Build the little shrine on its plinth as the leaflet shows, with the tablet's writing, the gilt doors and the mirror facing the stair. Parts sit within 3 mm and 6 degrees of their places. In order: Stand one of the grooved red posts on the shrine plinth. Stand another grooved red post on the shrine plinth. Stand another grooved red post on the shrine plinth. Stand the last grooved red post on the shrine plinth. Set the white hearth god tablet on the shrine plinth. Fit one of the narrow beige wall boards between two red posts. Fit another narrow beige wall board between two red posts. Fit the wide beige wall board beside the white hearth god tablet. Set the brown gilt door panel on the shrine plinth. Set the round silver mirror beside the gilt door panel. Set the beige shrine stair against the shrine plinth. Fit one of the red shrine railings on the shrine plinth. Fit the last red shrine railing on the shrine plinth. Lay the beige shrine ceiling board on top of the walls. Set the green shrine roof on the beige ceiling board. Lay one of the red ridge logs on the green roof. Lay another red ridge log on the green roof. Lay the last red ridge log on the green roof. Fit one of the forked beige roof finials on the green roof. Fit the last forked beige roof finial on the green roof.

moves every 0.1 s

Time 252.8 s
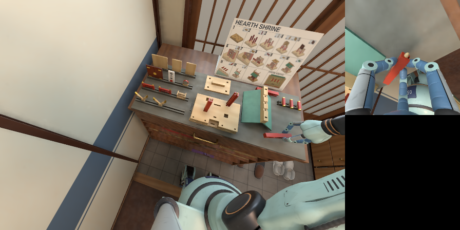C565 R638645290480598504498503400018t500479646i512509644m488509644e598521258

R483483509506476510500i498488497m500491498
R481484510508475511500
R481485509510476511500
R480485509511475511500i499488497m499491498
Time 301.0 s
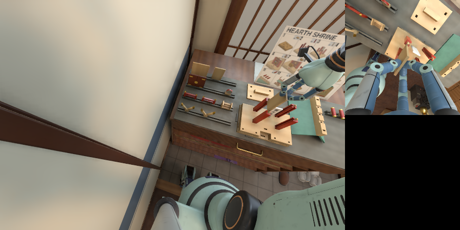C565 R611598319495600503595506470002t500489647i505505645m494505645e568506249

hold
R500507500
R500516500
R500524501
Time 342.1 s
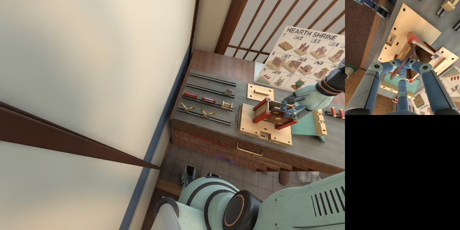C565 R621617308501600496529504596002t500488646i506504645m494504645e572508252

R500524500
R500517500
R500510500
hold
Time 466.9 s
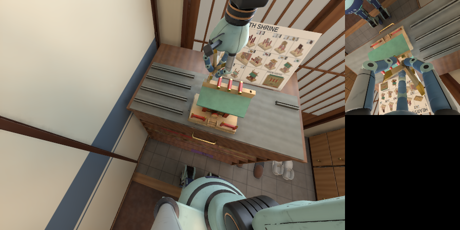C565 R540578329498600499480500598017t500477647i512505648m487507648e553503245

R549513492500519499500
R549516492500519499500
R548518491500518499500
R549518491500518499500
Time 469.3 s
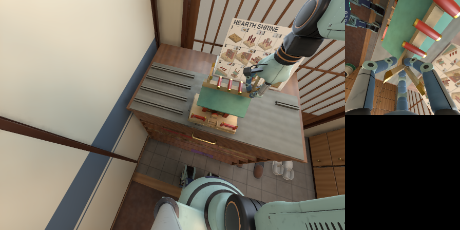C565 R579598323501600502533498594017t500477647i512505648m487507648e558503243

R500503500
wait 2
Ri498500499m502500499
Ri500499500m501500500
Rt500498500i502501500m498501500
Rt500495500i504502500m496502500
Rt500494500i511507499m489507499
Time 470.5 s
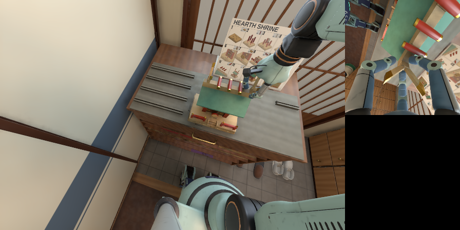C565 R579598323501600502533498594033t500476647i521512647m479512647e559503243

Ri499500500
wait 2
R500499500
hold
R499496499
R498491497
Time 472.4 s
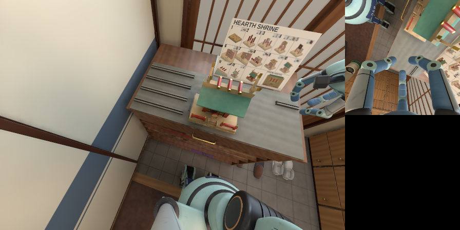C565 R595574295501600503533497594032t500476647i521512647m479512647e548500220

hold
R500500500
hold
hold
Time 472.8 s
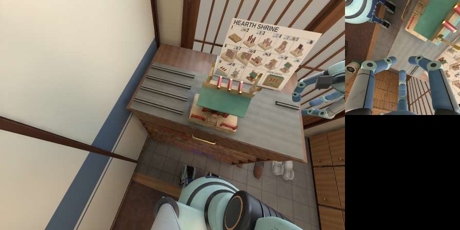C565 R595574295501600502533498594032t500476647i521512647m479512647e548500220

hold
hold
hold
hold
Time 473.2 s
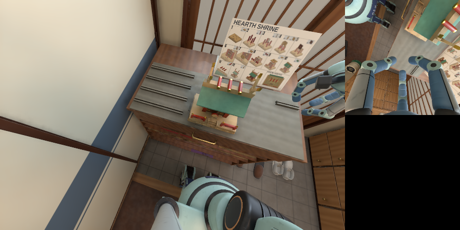C565 R595574295501600502533498594032t500476647i521512647m479512647e548500220

hold
hold
hold
hold
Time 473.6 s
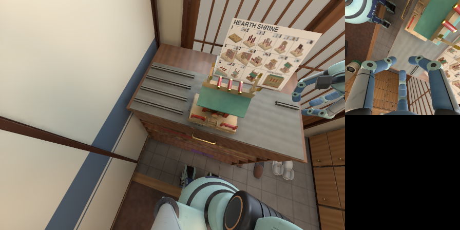C565 R595574295501600502533498594032t500476647i521512647m479512647e548500220

done
